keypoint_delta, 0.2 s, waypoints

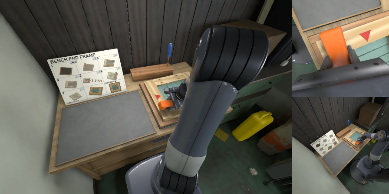R 133 585 449, -34 92 18, -26 -27 93, 42. Base. Head -20 49. Camera 679, 0 75 66, 100 0 0

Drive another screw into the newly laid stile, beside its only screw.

R508500504497498511503503492 B500500500 E501499
